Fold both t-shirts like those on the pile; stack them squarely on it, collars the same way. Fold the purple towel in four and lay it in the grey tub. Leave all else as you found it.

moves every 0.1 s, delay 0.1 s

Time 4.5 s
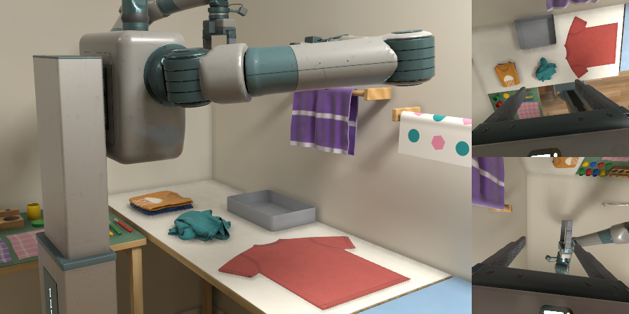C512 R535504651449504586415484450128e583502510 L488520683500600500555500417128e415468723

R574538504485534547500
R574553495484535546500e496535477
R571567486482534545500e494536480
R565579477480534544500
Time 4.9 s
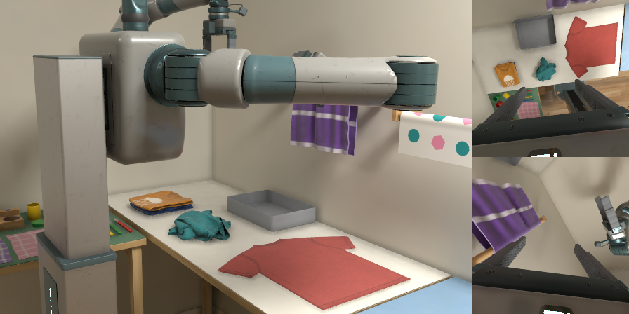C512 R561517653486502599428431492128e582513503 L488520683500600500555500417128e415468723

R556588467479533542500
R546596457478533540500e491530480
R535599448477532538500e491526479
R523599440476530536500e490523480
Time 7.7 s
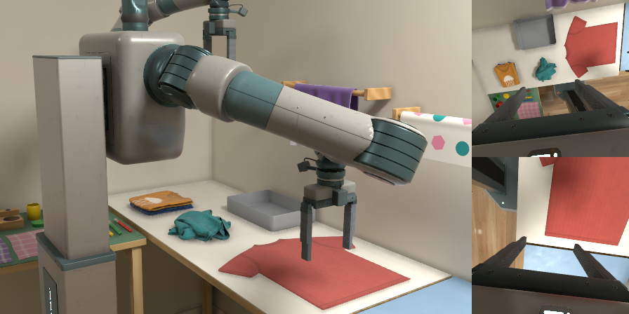C512 R557621555500600500584500555118e566541472 L488521682500600500554500416128e415469723

R500506500500500500493 L503541474500515500485
R500508500 L503547470500518500500
R500508500500500500494 L503548469500518500479e527513503
R499508500 L502549469500519499500e528514502
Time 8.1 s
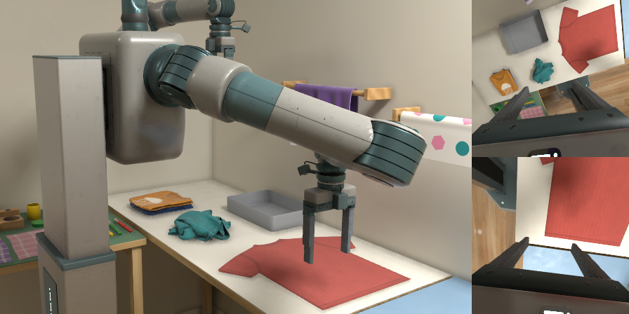C512 R558624555500600500584500555105e566542472 L489536673499600500537501407107e421473725

R499507500500500500493 L502549469499518499494e531515500
R499507500 L502549468499519499500
R500507500500500500494 L503549469499518500494
R500508500 L503548469499518500500
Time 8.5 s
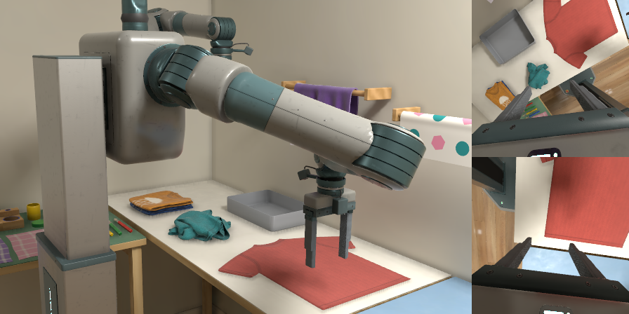C512 R558627555500600500584501555092e565543473 L491553662500600500515500401095e432477725

R499508500501500499493 L503549469499518500494
R499508500 L502549469500519499500
R498507500500500500493 L502549468500519499494
R499507499500500500500 L502548468500519499500e545530488
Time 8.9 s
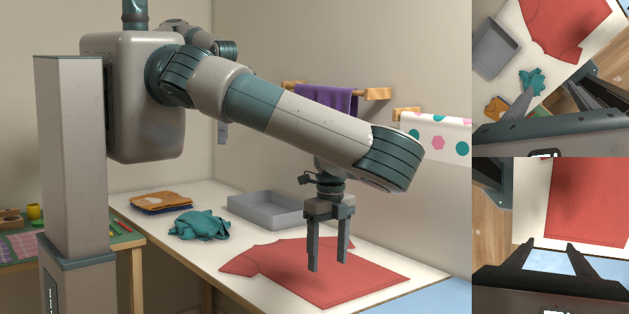C512 R558630556500600500584500555078e565544473 L492571652499600500493500400083e447486723

R499508500500500500494 L503549469499518499494e543532486
R500508500 L503549469499518499500
R499508500500500500493 L503549469499518499494
R499507500 L502549469500519500500
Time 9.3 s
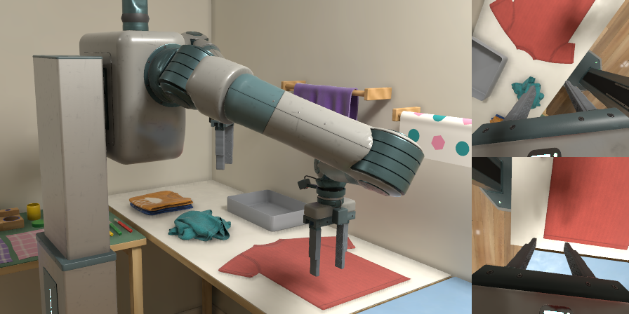C512 R558633555500600500584500555065e565546473 L493588641500600500471500404071e463497718

R498507500500500500494 L502548469500518500494
R499507501 L503548470500518499500
R499508500500500500493 L503549470499518499494
R499508501 L503549470499519499500
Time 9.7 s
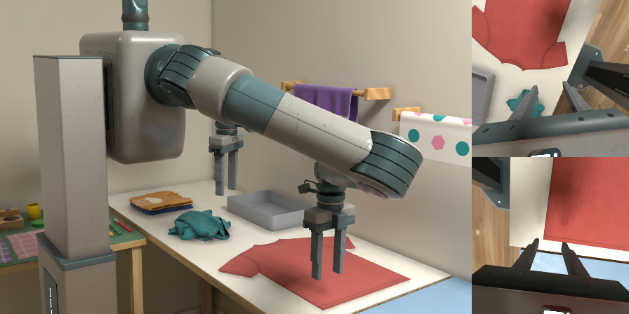C512 R558636555500600500584500555052e564547473 L495605630499600500451500413059e478512710

R499507500500500499493 L502549469500519499494e528539472
R499507501 L502548469500518499500e527537468
R499507500500500500494 L502548469500518499494
R499508500 L503549469499518499500
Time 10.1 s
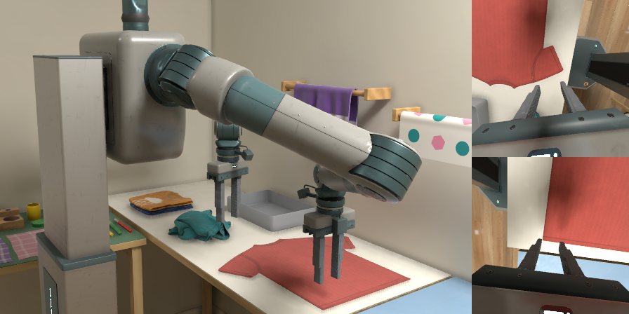C512 R558639555500600500584500555039e564548474 L496623619500600500432500426047e488526700

R499507500500500500497 L503548471499518499497
R499506501 L502540475500515499500
R499504501 L501530481500512500500
L500517489
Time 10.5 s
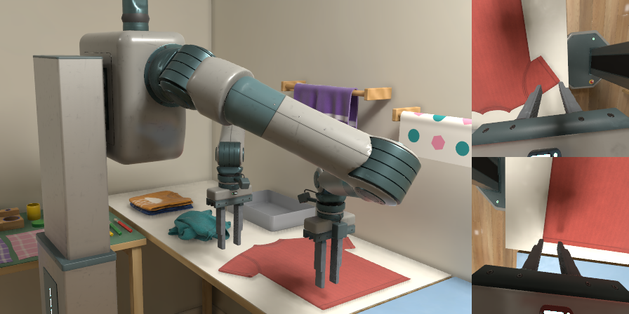C512 R558642556500600500584500555036e564550474 L497639609500600500419500442045e494539689

hold
hold
L499499500
L499499500500500499500
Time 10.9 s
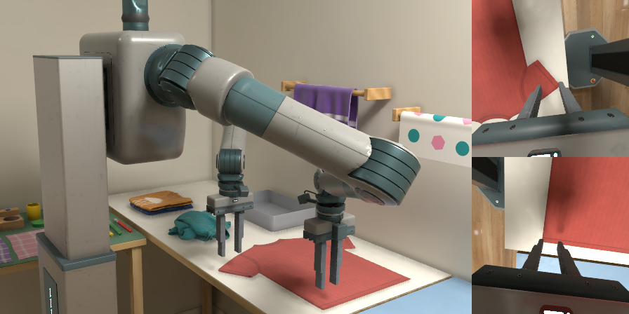C512 R558642556500600500584500555036e564550475 L498642607500600500416500445045e496542685

hold
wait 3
R498498500 L498499500
hold
R498498500
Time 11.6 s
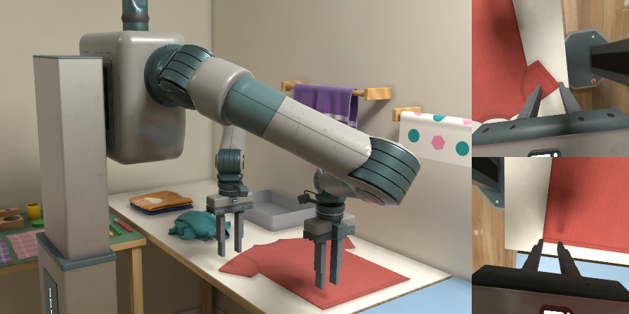C512 R558642556500600500584500555036e564550475 L498642607500600500416500445045e496542685

L498499501
hold
hold
L499499500
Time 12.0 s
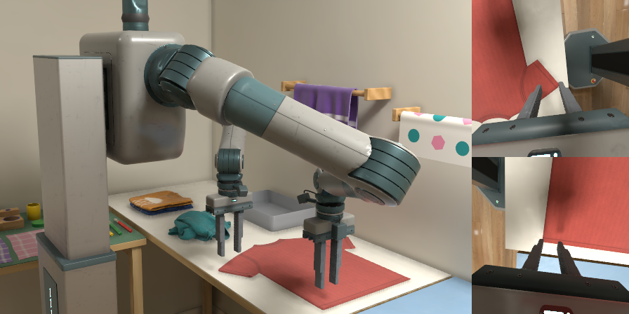C512 R558642556500600500584500555036e564550475 L497642607500600500416500445045e495542685

R498505500 L499505500
R497515500 L500515501
R496525499500499500500 L500525502e497513498
R496530499 L500529502
R498526498 L500525502500501500500
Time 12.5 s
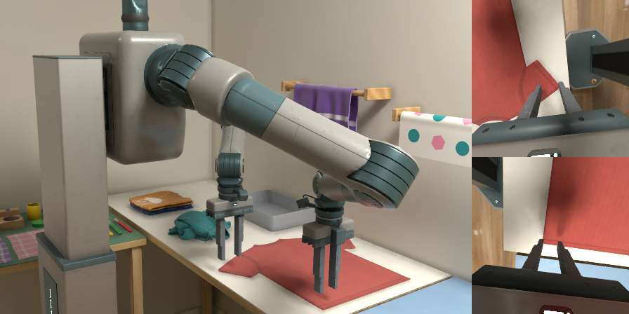C512 R557646555500600500584500555036e563552475 L498647608500600500416500445045e495545685

R498515499
L499505501
hold
hold
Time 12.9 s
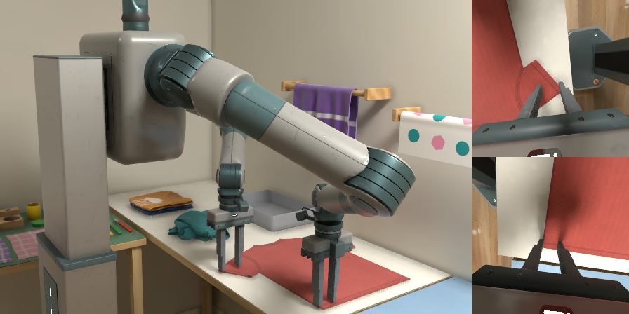C512 R557653555500600500583500555036e562555476 L498653608500600500416500446045e494548684

R499499500 L499500500
R499501500 L499501500
L499502500
R499502500 L499502500
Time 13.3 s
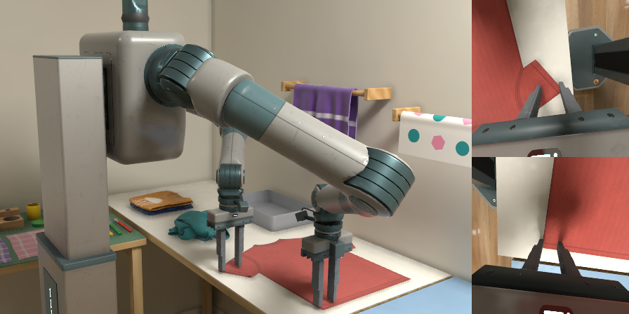C512 R557654555500600500583500555036e562555476 L498653608500600500416500446045e494549684

R499502500 L499502500
R499502500 L499502500
R499502500 L499502500
R499502501 L499502500
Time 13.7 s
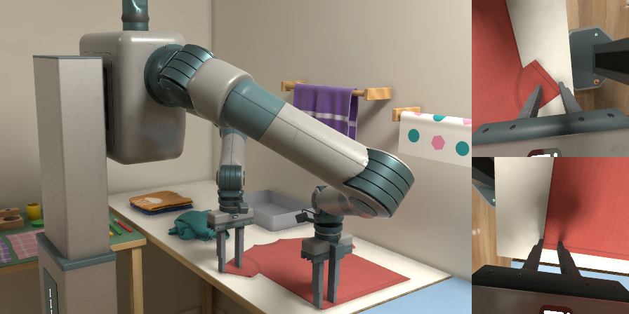C512 R557655555500600500583500555036e562556476 L498654608500600500416500446045e494549684

R498502501 L499502500
R498502500 L499502500
L499502500
R499501500500500500497
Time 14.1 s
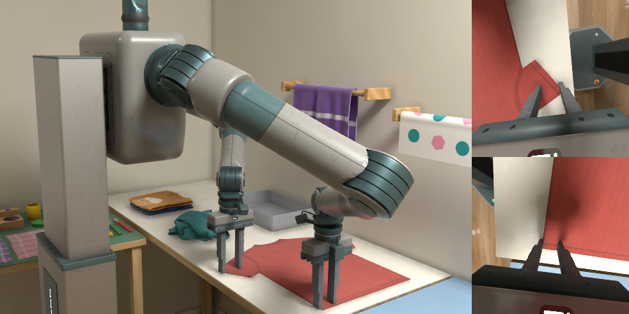C512 R557655555500600500583500555036e562556476 L498655608500600500416500446045e494550684

R499501500500500500509
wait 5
L499501500
hold
hold
R499502500500500500496 L499501500499500500493
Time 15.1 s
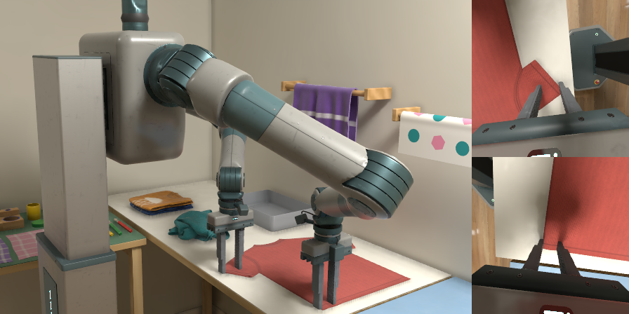C512 R557655555500600500583500555035e562556476 L498655608500600500416500446045e493550684

hold
hold
R498501499499500501497 L499502501
hold
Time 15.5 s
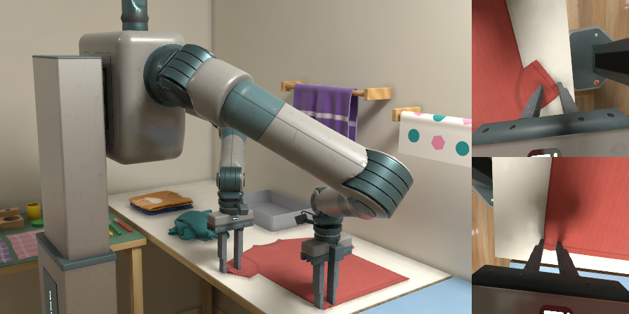C512 R557655555501600501583499555029e562556476 L498655608500600499416500446038e493550684

hold
R498502499500500500497 L498501501500500500494
hold
R498501499
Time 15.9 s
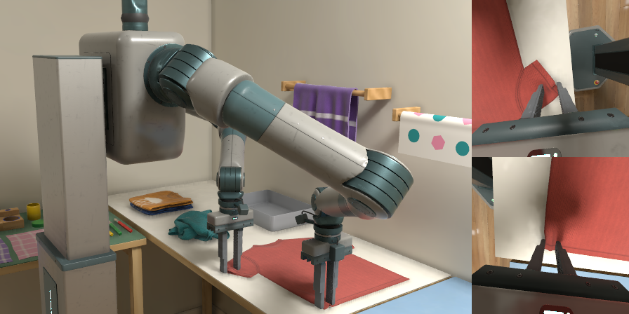C512 R557655555501600500583499555026e562556476 L498655608500600499416500446032e493550684

L499502500
R498501499499500501494 L499502500500499500493
R498502499
hold
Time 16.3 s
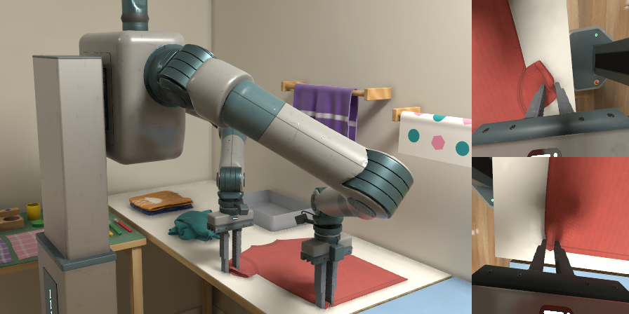C512 R557655555500600500583499555021e562556476 L498656608500600499416500446025e493550684

hold
R498501499500500500495 L498501500500500500494
hold
L498502501500500500497
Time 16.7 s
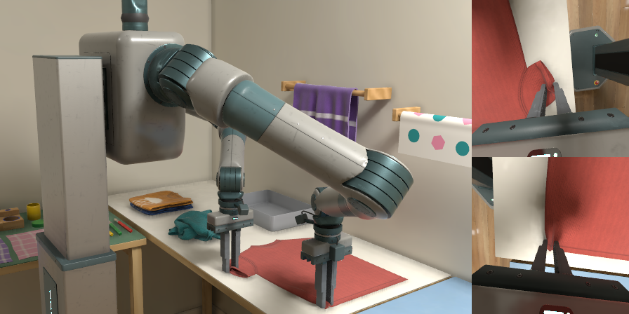C512 R557655555501600500583499555016e562556476 L498655608500600500416500445020e493550684

R498502499 L499502501500500500490
R498502499499500501494 L499501501500500500496
hold
L499502500
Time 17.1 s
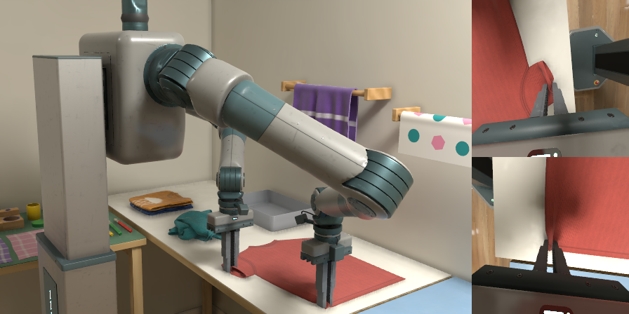C512 R557655555500600500583500555011e562556476 L498655608500600500416500445013e493550684

R498501499
R498501499500500500497 L499502500500500500496
R498502499500500500497
L499501501500500500497
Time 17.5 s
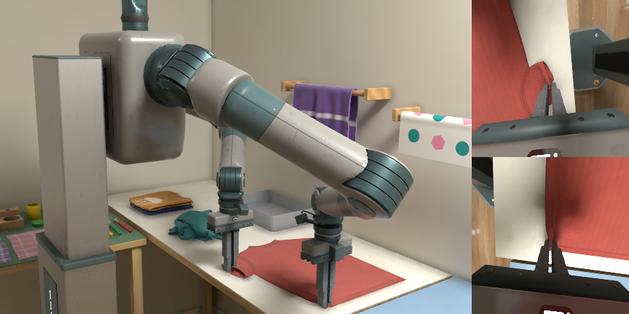C512 R557655555500600500583500555007e562556476 L498656608500600500416500445009e493550684

hold
hold
R498501499 L498502501
hold
hold
hold
R499502499
hold
hold
hold
R498501499
hold
hold
R499502499
hold
hold
hold
R498501499
hold
hold
R499502499
hold
hold
hold
R498501499
hold
hold
R499502499
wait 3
R498501499
hold
hold
R499502499
hold
hold
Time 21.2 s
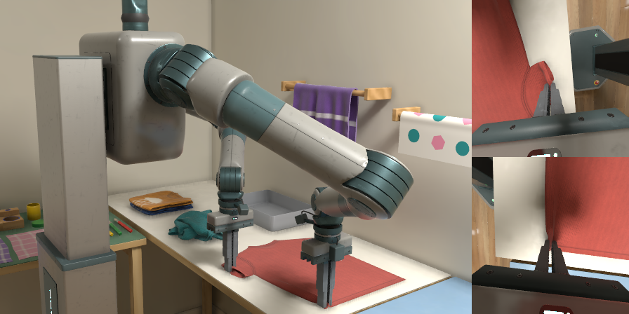C512 R557655555500600500583500555007e562556476 L498656608500600500416500445004e493550684

hold
R498501499
hold
hold
R499502499
hold
hold
hold
R498501499
hold
hold
R499502499
hold
hold
hold
R498501499
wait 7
R498499499 L498499500
R496496497499501501500 L496496499
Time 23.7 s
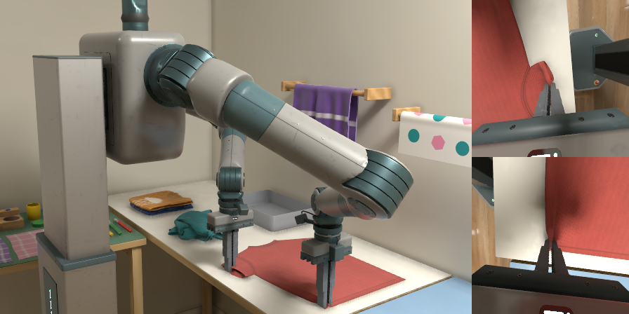C512 R557655555500600500583500555007e562556476 L498656608500600500416500445004e493550684

R492493495 L492493497
R488492493499501500495 L488492494
R485493491 L485493492
R483495490 L483495490
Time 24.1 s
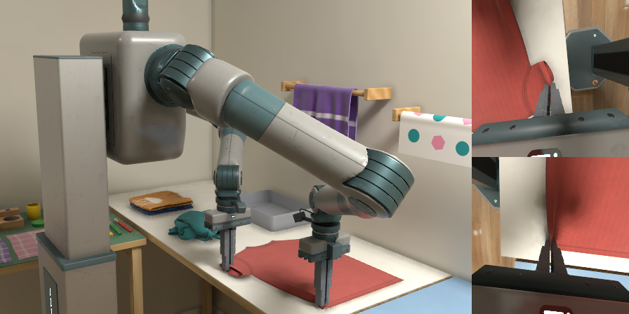C512 R555653553500600499584501555004e562556475 L496654607500600500416500445004e493550684

R483497489 L483497489
R483498489 L483498490
R483499489 L483499489
R482499490 L482499490
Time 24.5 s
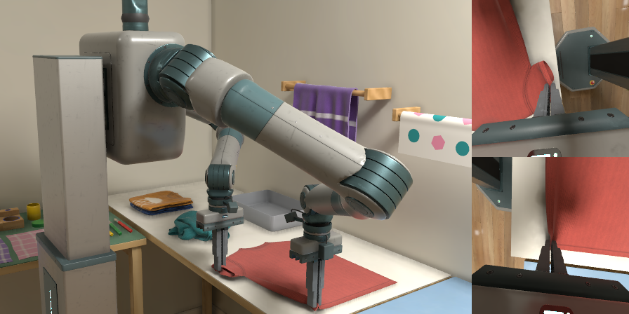C512 R549653550500600499584500555004e560555472 L490652603500600500416500445004e493553682

R483499490 L482499489
R483499490 L483499490
R486499491 L485500491e503506490
R489499494 L488500493e503503492
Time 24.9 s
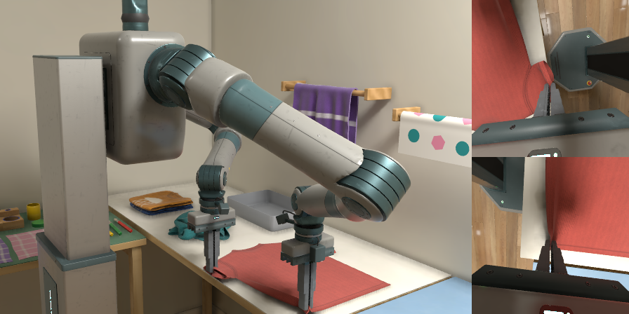C512 R543653546500600499584501555004e558555469 L484652599500600500416500445004e493557679

R493499496 Le502501495
hold
hold
hold
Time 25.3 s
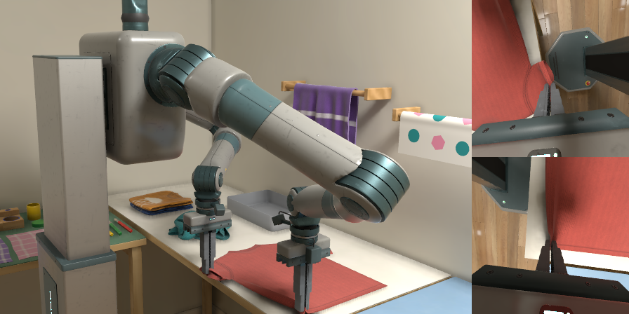C512 R541652545500600499584501555004e557555468 L482652598500600500416500445004e494558677

hold
R499498501499500502500 L499494501500500502500
R499497501498500504500 L500488501499500503500
R500495501497500506500 L502481503497500505500
R502495502496500508500 L505477504495500507500
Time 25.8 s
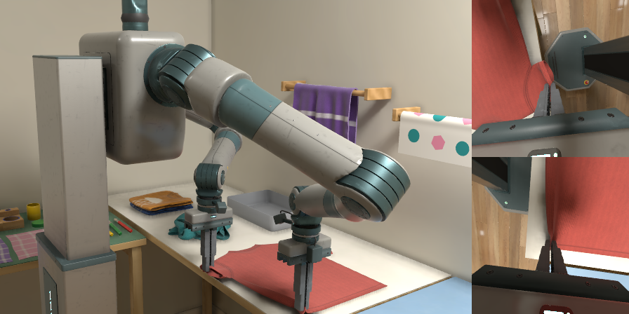C512 R541652545497600498584504555004e557555468 L483650598498600499416498445004e494556678

R503494502495500508500 L508475507495500508500
R503494503494500509500 L511476508495500508500
R503494503494500508500 L514478510495500507500
R504494504494500508500 L516480511495500507500
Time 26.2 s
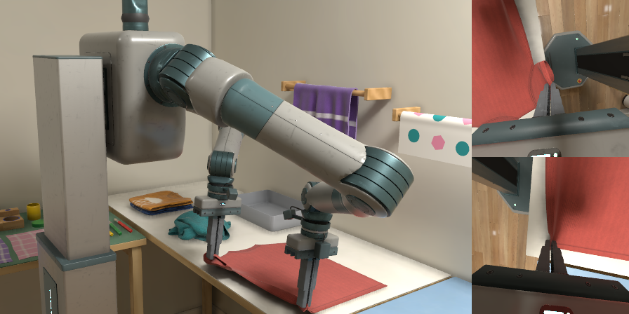C512 R543650545487599492583515554004e560554471 L486642600488599493417487446004e495548684

R504495504494500508500 L517482513495500507500
R505495505495500508500 L519484514496500506500
R506496504495500508500 L520487514496500506500
R506496505495500507500 L521488514496500506500
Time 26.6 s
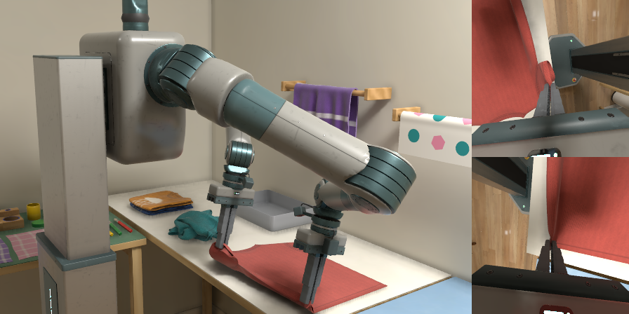C512 R545649547477596486581527553004e563554476 L492636605481597488418477447004e493539690

R506497505495500507500 L521491515496500506500e495487511
R506497506495500507500 L522492516496500506500e495491509
R506497506495500507500 L522494516496500505500e495494508
R506498505495500507500 L522496515496500505500e496498505
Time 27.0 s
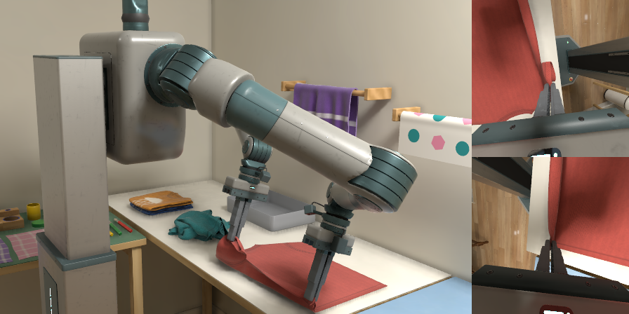C512 R547648549469593480578537551004e565555482 L500633610473595483421468448004e491535694

R506498505495500506500 L522498516496500505500
R506499505495500506500 L522500516496500505500
R506499505496500506500 L522502516496500506500
R506499505496500507500 L522504516496500506500
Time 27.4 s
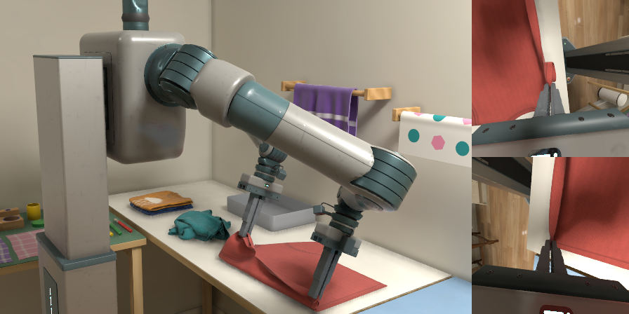C512 R550648550461589475574546548004e567557488 L509632616467592479423461450004e490534695

R506499505495500507500 L522505515496500506500
R506500505495500507500 L521507515497500505500
R506501505495500507500 L520509515497500505500
R505501505495500507500 L519512514496500505500
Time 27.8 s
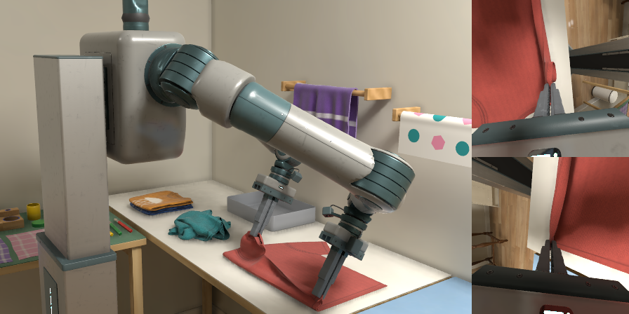C512 R552648552453583470570555545004e569559494 L517635621460588474426453452004e490538694

R505502505495500507500 L518514514496500506500
R504502504494499508500 L517516512496500506500e510519480
R504502504494499508500 L516518511496500507500e510520477
R503503503494500508500e503507528 L514521510496500507500e510522474
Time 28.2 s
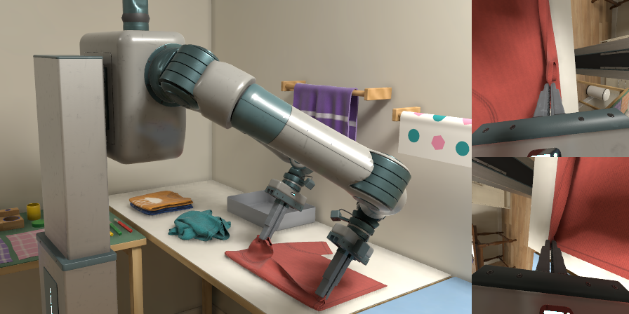C512 R554649554446576465564564542004e570561501 L523640626453583470430445455004e491544690

R502503502494500508500 L511523508495500507500
R502503502495500508500 L508523506496500506500
R501503501495500507500 L504520504496500505500
R499502501496500506500 L501516502497500504500
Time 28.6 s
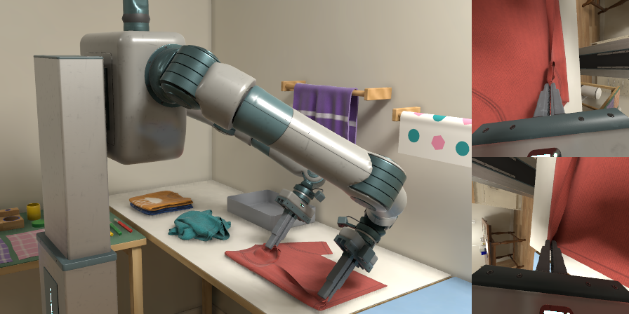C512 R556650554438568460557573537004e570564510 L528648628446577465436436458004e494553681

L500509501
L499504501500500501500
hold
hold
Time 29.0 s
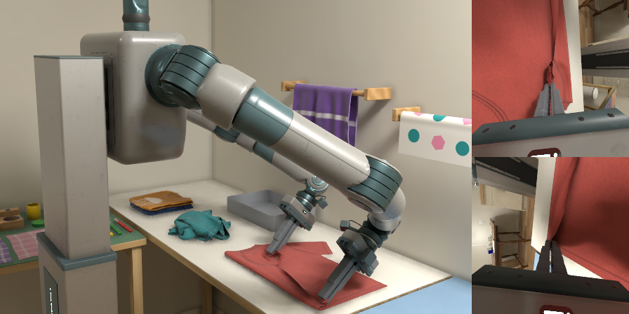C512 R556651554436564458554577535004e570566514 L528651629444574463438433460004e495558675

hold
hold
R500497501500500500510 L499497501500500500508
R502495502500500500521 L500495501500500500521
R504493503 L503494502
